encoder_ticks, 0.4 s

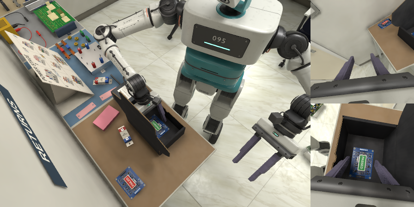R joints 63 55 -77 118 75 -65 -8, 425 -133 20, 15 38 -91, 93 -36 0, 92. L joints 33 51 -12 131 56 -88 3, 505 240 212, 69 -25 -68, -56 -78 -28, 61. Torso joints 380. Base. Camera 746 60 888, -43 -25 -87, -45 89 -4
2761,2673,1173,3386,2902,1310,1953,92,2423,2629,1907,3542,2686,1042,2077,61,380,0,0,2048

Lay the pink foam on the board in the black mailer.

2804,2679,1204,3409,2950,1261,1967,92,2423,2629,1908,3542,2687,1043,2076,61,380,0,0,2048
